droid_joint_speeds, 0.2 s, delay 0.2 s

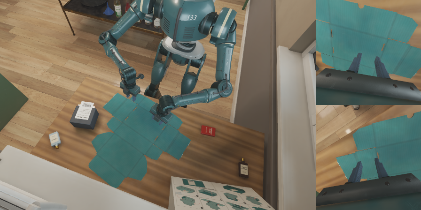R joints 55 30 -69 97 58 -93 66, 460 -120 822, 6 0 -100, 12 99 0, 37. L joints 57 23 -63 78 64 -87 39, 526 94 832, 3 -17 -98, 14 98 -16, 39. Torso joints 393. Base. Camera 919 253 1722, -47 -19 -86, -45 89 4

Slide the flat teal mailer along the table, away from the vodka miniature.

[-0.09, -0.02, -0.04, -0.28, -0.11, 0.25, -0.19, 1.00, 0.01, -0.38, 0.05, -0.77, 0.03, 0.38, -0.42, 1.00, 0.000, 0.000, 0.000, 0.00]
